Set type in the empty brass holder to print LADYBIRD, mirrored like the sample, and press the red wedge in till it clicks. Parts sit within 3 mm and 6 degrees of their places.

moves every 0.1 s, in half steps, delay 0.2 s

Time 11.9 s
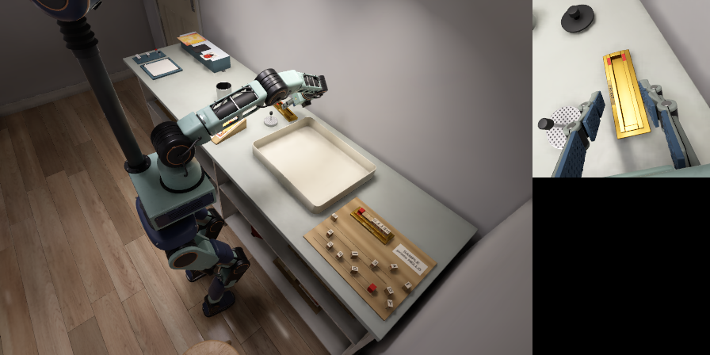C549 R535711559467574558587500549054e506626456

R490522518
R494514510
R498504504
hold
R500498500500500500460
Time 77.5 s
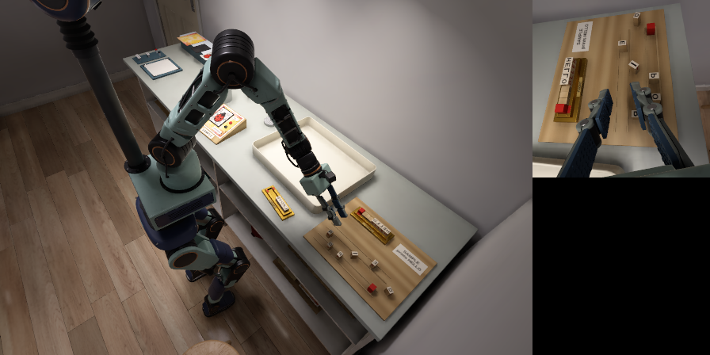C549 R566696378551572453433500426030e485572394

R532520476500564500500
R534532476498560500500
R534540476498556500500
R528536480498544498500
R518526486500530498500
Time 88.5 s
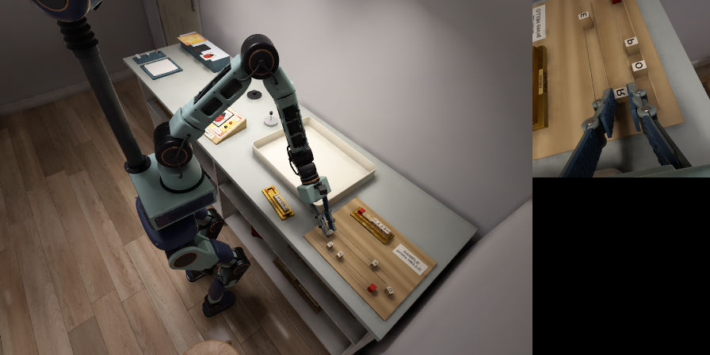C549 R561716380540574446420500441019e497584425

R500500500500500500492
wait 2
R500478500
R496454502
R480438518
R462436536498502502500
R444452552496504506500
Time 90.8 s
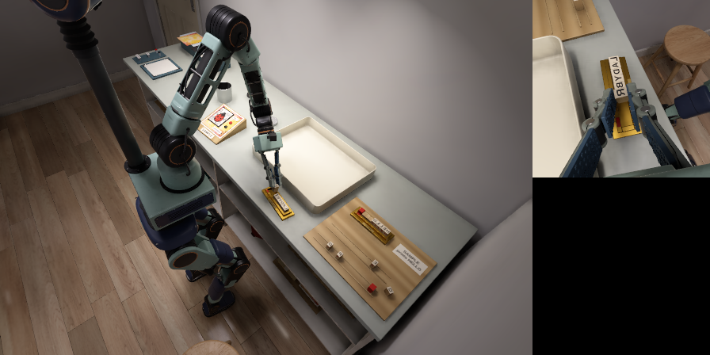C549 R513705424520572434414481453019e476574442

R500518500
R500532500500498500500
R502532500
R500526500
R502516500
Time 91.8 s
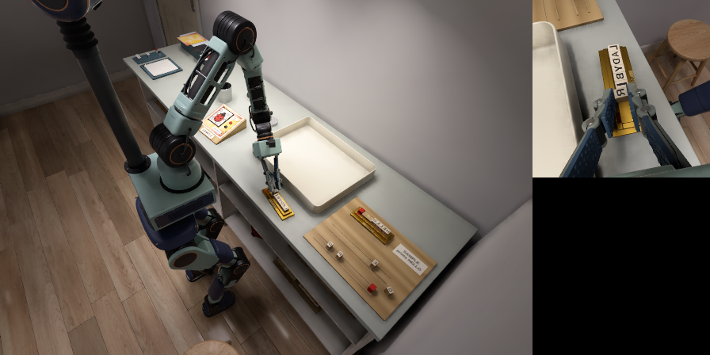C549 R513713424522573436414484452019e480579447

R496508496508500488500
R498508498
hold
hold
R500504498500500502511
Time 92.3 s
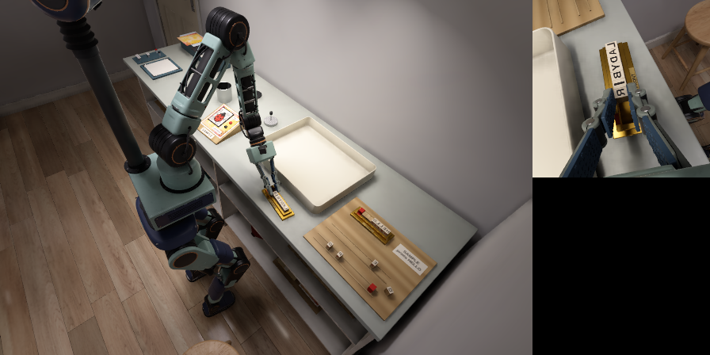C549 R512715423533574442413501451019e475577449

R500502498
hold
hold
hold
hold
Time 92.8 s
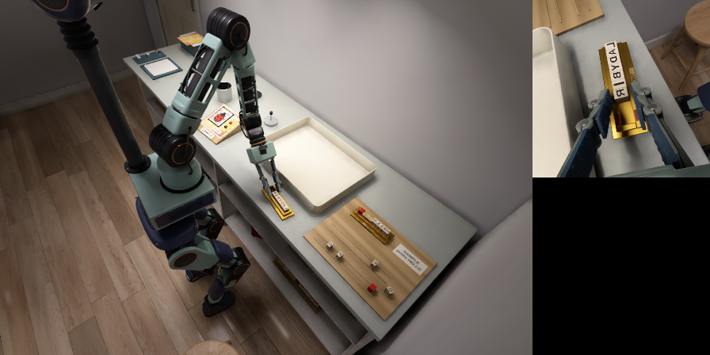C549 R512715423533574442413500451030e475578449

hold
R502478500
R506456494
R524450470500494500500
R546458444500486500500
R564472428498480498500
R570488426498476498500
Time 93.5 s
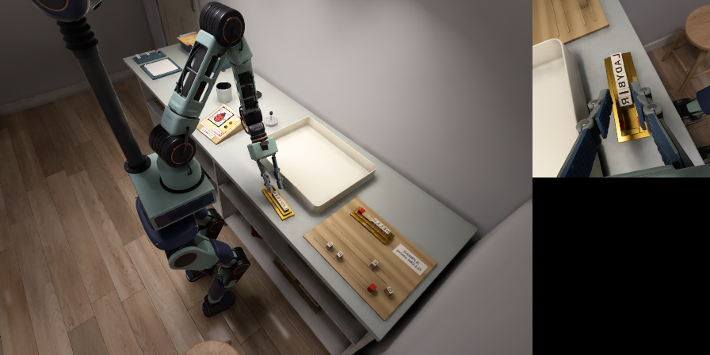C549 R514708420534574442414500449030e472572443

R574498426498472498500
R574500426500470498500
R572500424500470498500
R566500422498470498500e536502432
R548502432498472498500e534500408
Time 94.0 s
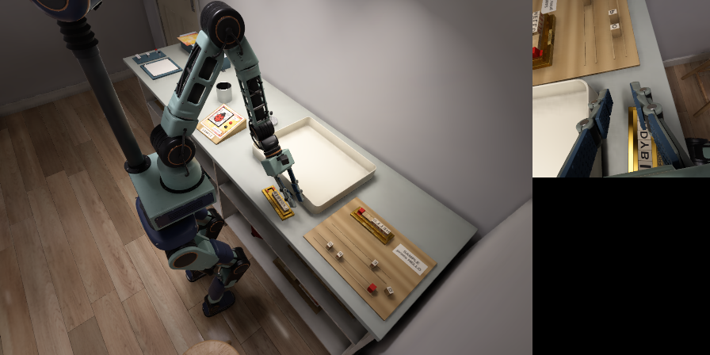C549 R534704400547574451428500431030e474569432

R534502442500474498500e524498400
R530500448502476498500e514500404
R534500442500474498500e506502400
R540500430500470498500e500508388
R548500422502468498500e494512382
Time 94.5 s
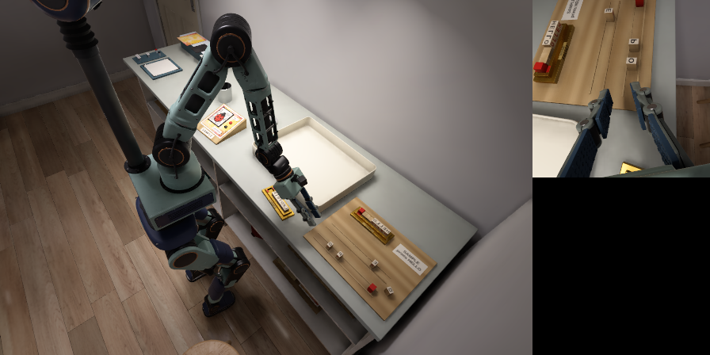C549 R547704382558573464447500415030e481569409

R554500418502466498500e486520376
R560500418500466496500e478528370
R562502416500466496500e468538364
R564502418502466498500e456552358
R562500420500466498500e440570348
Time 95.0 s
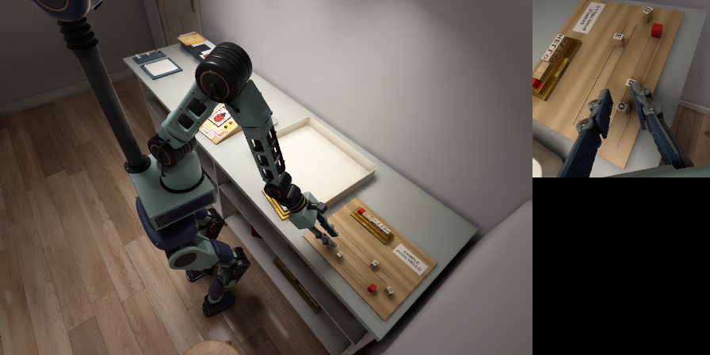C549 R562704358568572484477500403030e477575370

R562498418500466496500e426596340
R566498416502466496500e422626344
R566498412500468496500e436646368
R564502420502470494500e462648404
R556508430502474496500e490636438
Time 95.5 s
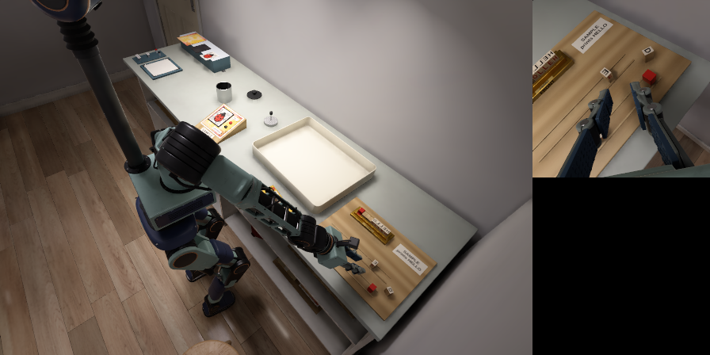C549 R577704338570571504505500400030e464595338

R540514450502482496500e508598468
R526514468500488498500e510564486
R512506488e508532494
Re502504500
hold
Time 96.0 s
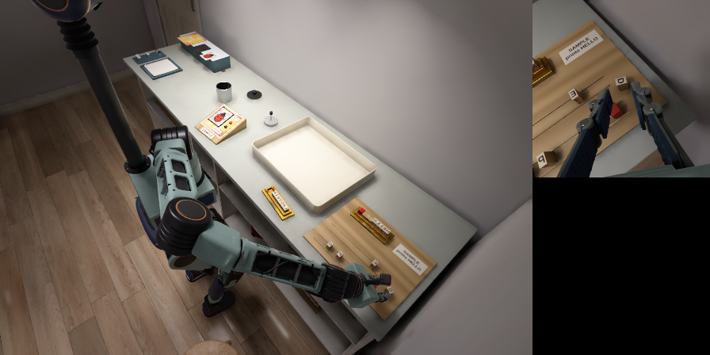C549 R589706321569570519526501404030e461625323

hold
R516518508
R530532514500498498500
R532536514
R526528510500500500500
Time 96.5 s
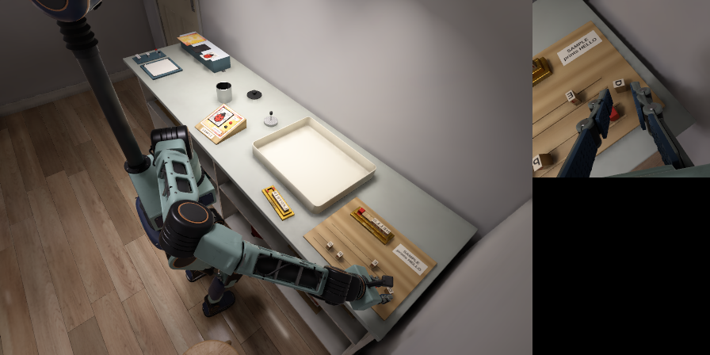C549 R592709322569570520527500404030e464629324

R522522508
R518520506
R512510504
hold
R500500500
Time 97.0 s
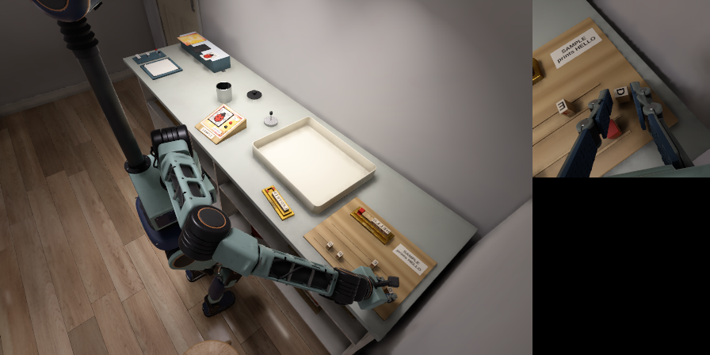C549 R598716324569570520528500404030e470633325

R498502500500500500482
hold
R500500500
hold
hold
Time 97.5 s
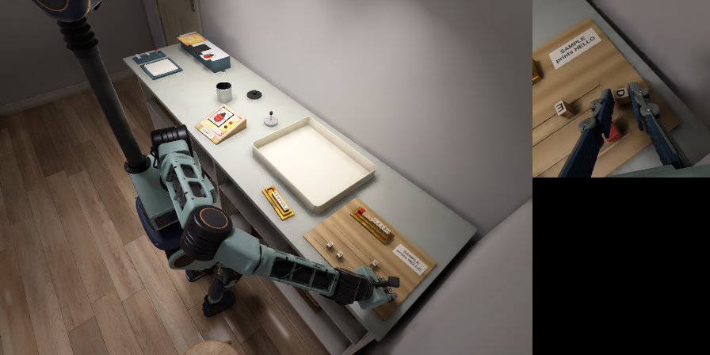C549 R598716324569569520528500404020e470633325

R500500500500500500492
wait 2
R500476500
R498452504
R482436522498504500500e478432504
R464436542498510500500e468402512
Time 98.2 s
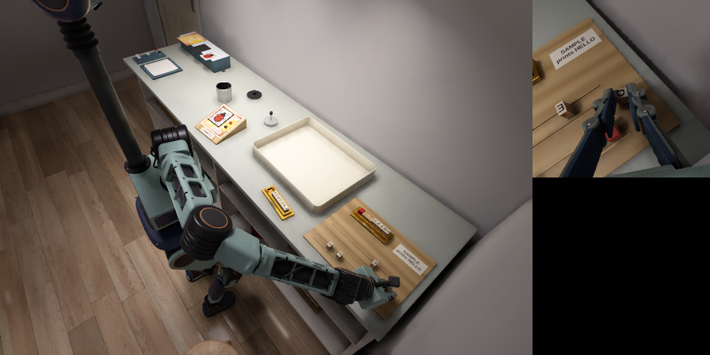C549 R598714324569569520527500404019e470632325

R448454562498518500500e476374534
R440476578498524502500e500356566
R436494582498526502500e526356598
R432500582496528502500e538374616
R432500578496532502500e538400618
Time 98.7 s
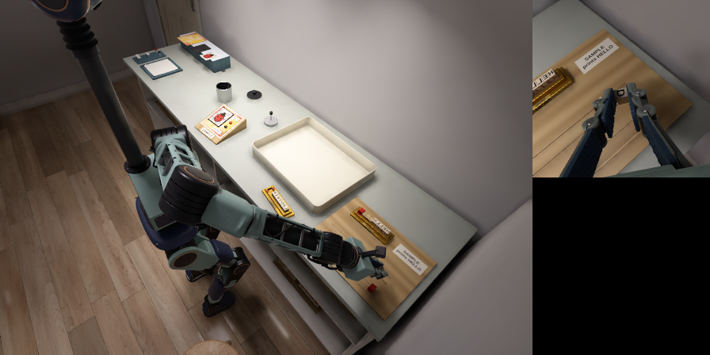C549 R588701337572569509514498401019e465603333

R426502578494536502500e540412628
R428500578494534502500
R434502580496532504500
R436502580496532504500
R436502584496532504500
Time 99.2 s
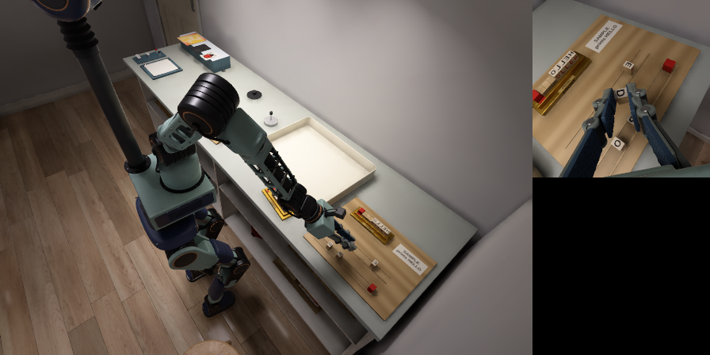C549 R569700359571569486485494401019e475577365

R440502586494534504500
R444504590494534504500
R448504594496534504500
R448504594496536504500
R442506594496534506500e528514566
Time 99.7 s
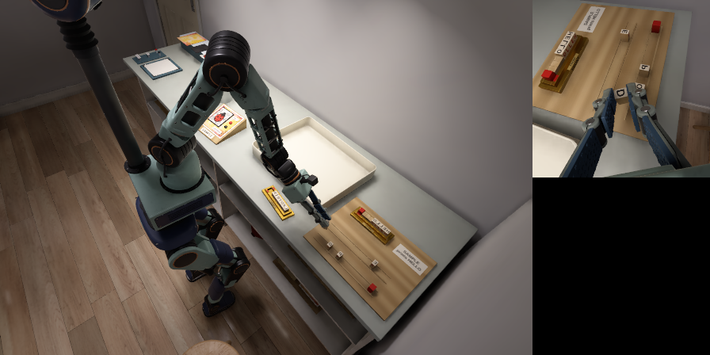C549 R552700381562568461456490411019e481570392

R436506590498532506500e522514566
R428504584500530504500
R424504582498526504500
R424506580498526504500
R426510578500526504500
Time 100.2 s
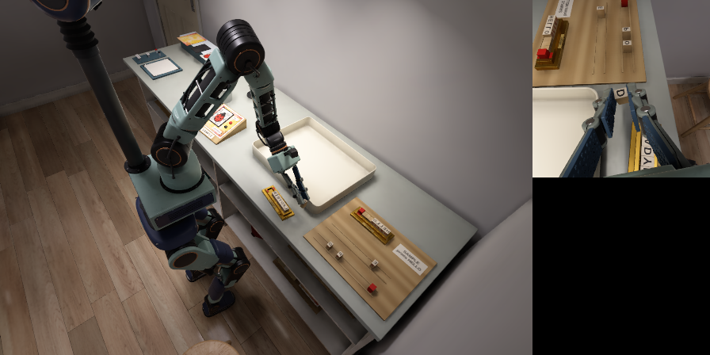C549 R533700405543568441429485431019e487573414

R430518576500526504500e528534548
R438526572500522504500
R456528558500516504500
R472526542502510504500
R486516520502506502500
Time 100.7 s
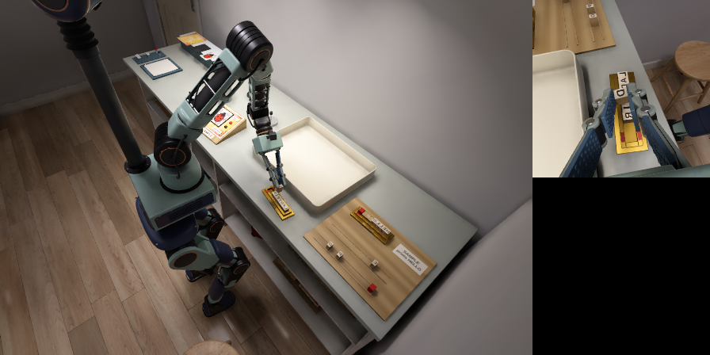C549 R515702422528567432416482448019e491579426

R496506506
hold
hold
hold
hold
R502516500
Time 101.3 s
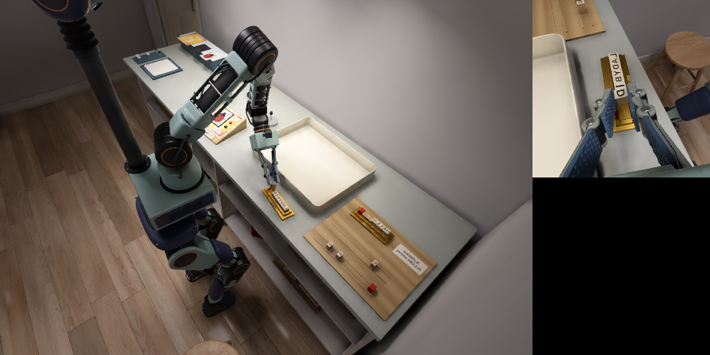C549 R511706427524568430414481452019e494583430

R502532500
R502534500
R500526500
R500516500
R502506502502500500500
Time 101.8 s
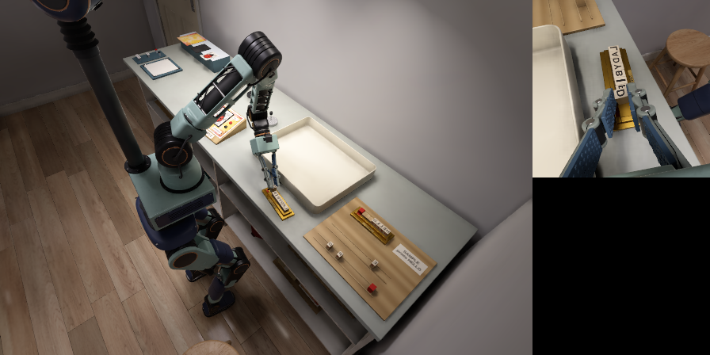C549 R512711427524568430414481453019e497587432

R500504500506500492500
R496506496510500482500
R494508494510500482500e466478532
R496508494506500488500e440470562
R494508494504500492500e416470586
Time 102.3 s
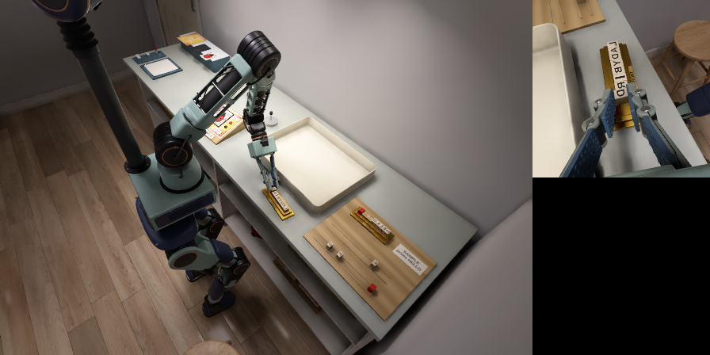C549 R511714427530569434413491451019e497587433

R496504494506500490500e400474592
R498502498504502492500e424486566
R500504500e464500536
R502504500500500500500e490504514
R502504498
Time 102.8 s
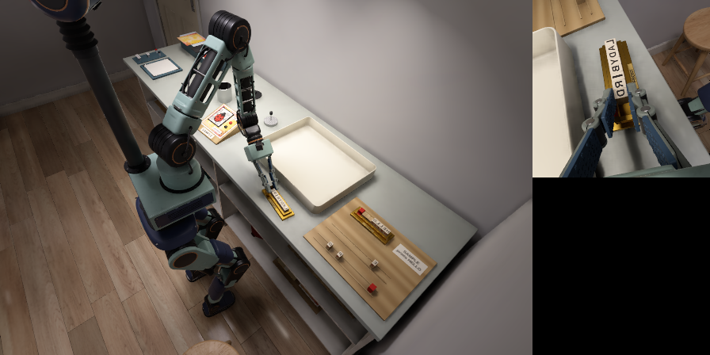C549 R510715426535569437412500452019e476581453

hold
hold
R502504498500500500511
R502502498
hold
hold
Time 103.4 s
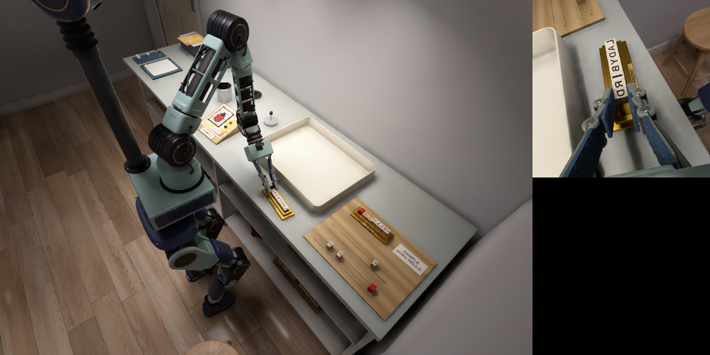C549 R510716426535569437413501451024e475581455

hold
hold
hold
R502476498
R506452492
R526448466
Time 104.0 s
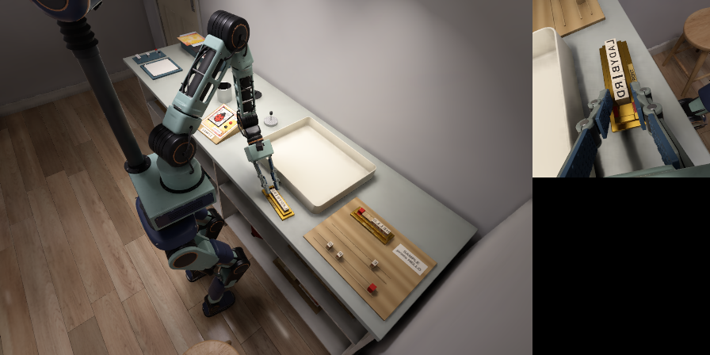C549 R511714426535569437413500451030e474580453

R550458438500498502500
R564474420500496502500
R566488414500496500500
R566498414500494498500
R568500416500494498500
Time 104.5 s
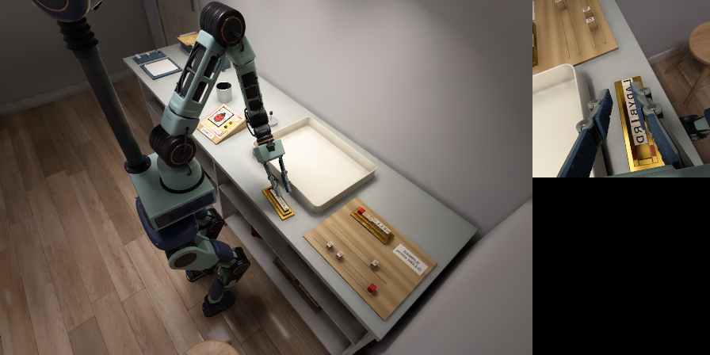C549 R522704411536570438413500450030e473572442

R570500414500494500500
R570500414
R570502414498494498500
R570502414498494498500
R570500414500494498500
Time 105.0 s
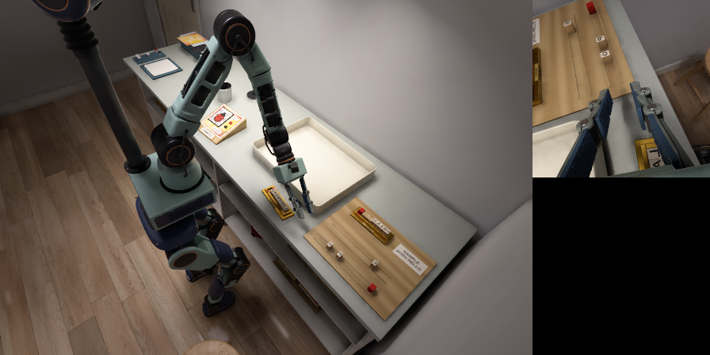C549 R541704387538570440416500446030e481573432

R570500414500494498500
R568502414500494500500
R572500414500494500500
R572500414500494498500
R570502416500494498500
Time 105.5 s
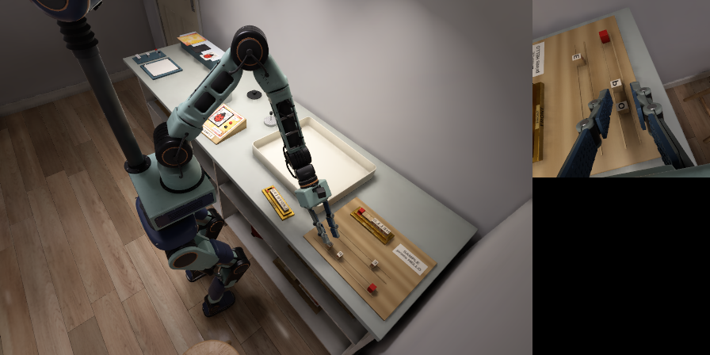C549 R562704361541570442419499442030e493579421

R568506418
R562510424500496500500
R550512442500496500500
R534514464500496498500
R518508484
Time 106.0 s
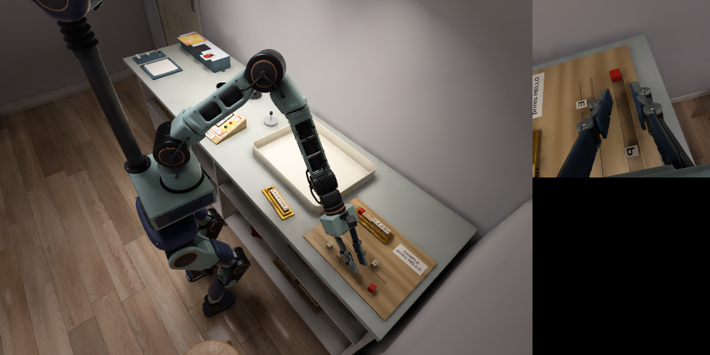C549 R578706340543570443421499439030e503589411

hold
hold
hold
R514516490
R526530480
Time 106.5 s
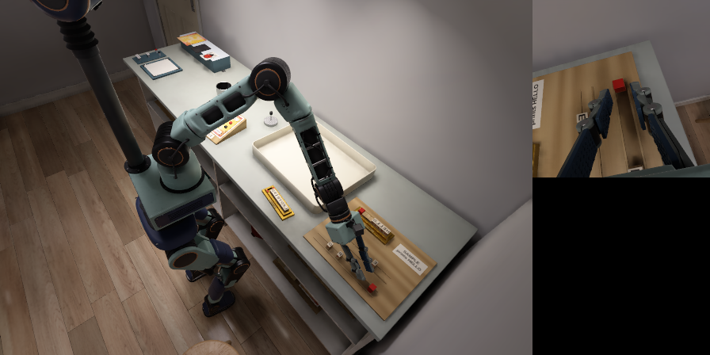C549 R581707337545569443421500438030e504590409

R528534476
R522528478
R516524482
R512520486
R508510492
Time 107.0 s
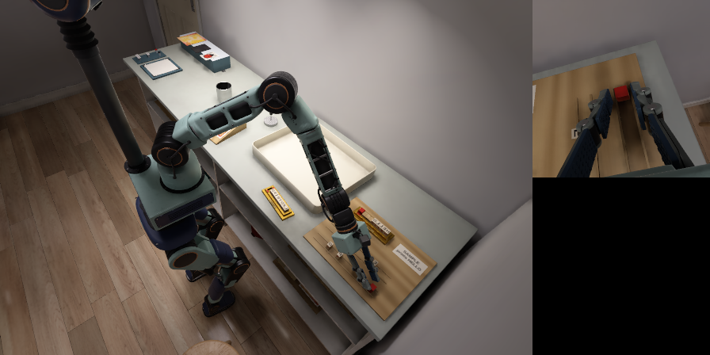C549 R586714332544569443421500438030e509598406

hold
hold
R500498500500500500470
hold
hold
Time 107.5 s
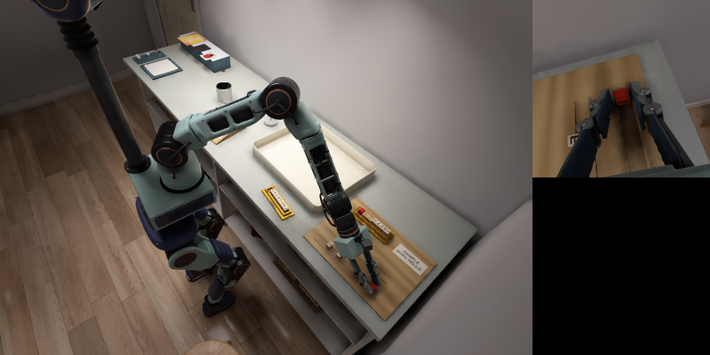C549 R588716331545569443421500438030e511600404

hold
hold
hold
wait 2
R500476500e490484500
R498452504e480466506
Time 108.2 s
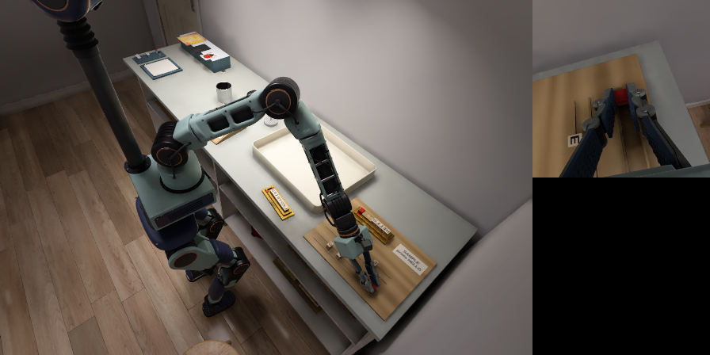C549 R588716331545569443421500438018e511600404

R482436522e468450526
R466434544e458440542
R448450564498502502500e454442550
R438474576496504504500
R434492580496506506500
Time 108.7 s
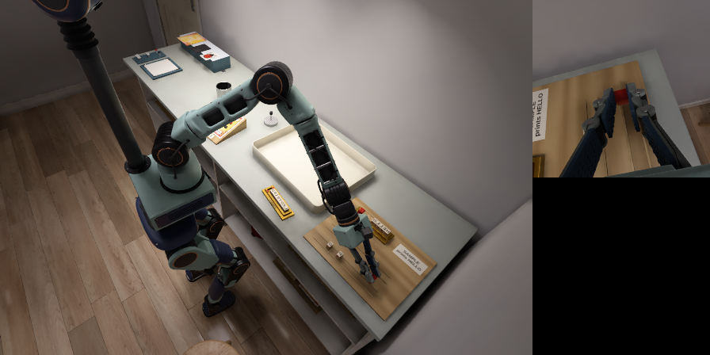C549 R583702337545569444422500438018e501587411

R432500584498506506500
R432502582496506506500
R432502582
R434504584498504506500
R434502584496506506500e466484546
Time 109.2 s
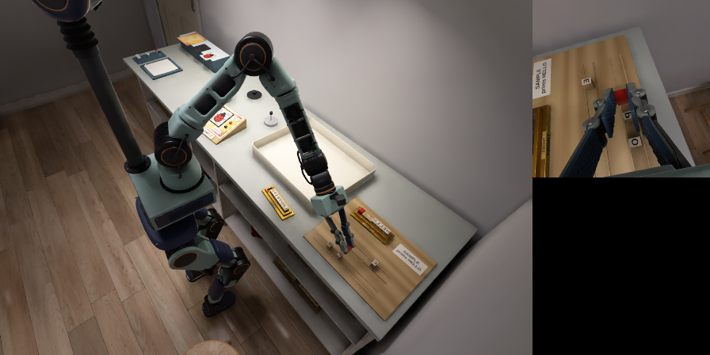C549 R567699358540569440419496441018e493579421

R432502584496506506500e464486546
R434502584496506504500
R434502582498506504500
R434500584498504506500
R434500582496504506500
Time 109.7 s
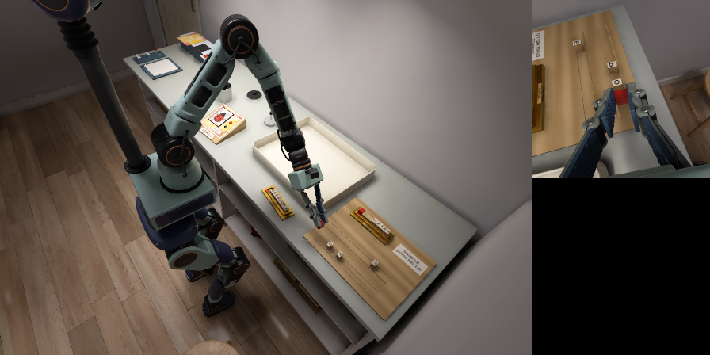C549 R549700381535569437417491444018e483574432

R434502582496506506500
R436502584498506504500
R436502584498506504500
R434502584498504506500
R434504584496504506500
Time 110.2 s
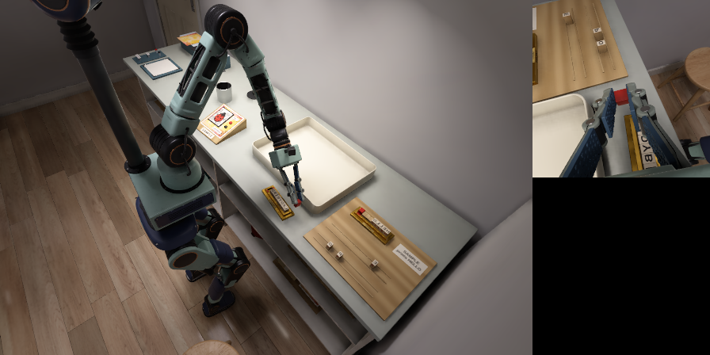C549 R531700404530569434416487448018e474572440

R438512578496506504500
R444522572498506504500
R458526554
R474524534500502502500
R488514516
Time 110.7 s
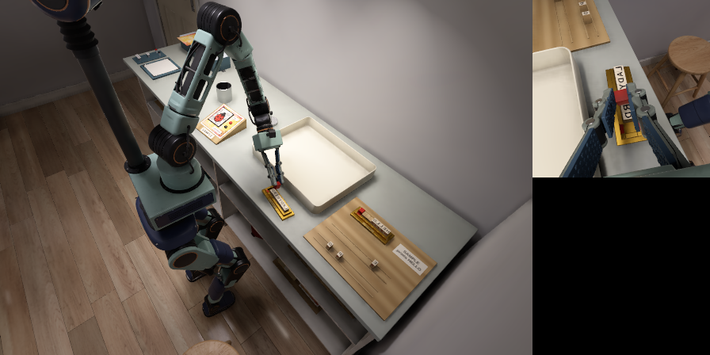C549 R513702425525568431414482452018e470575449

R498506506
hold
R500500500
R500502500
R500514500
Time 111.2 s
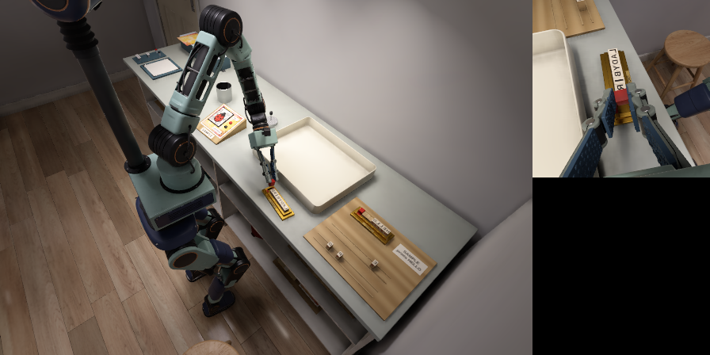C549 R510706430523568431414481452018e470577453

R500528500
R500532502
R500528502
R502516500
R504506500
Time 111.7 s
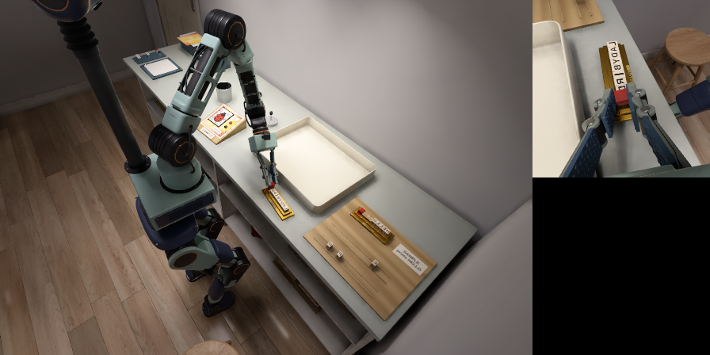C549 R510712430524568430414481452018e473582457

R498504500506500492500
R494508498510498482500
R492510496512498478500
R492510496512500480500
R496508498506502488500
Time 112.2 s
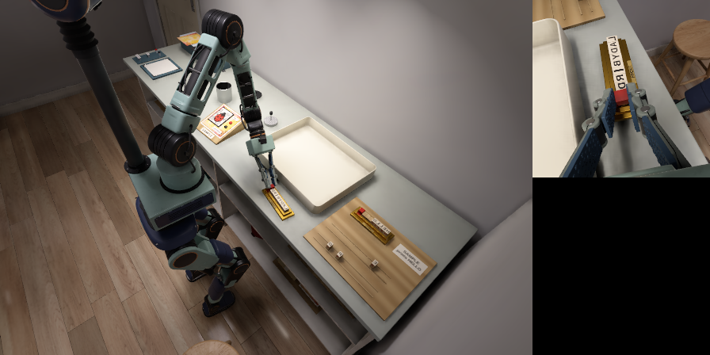C549 R509714430532569435413494451018e469581459

R498506500
R500504500500500500500
hold
hold
R500502500500500500511
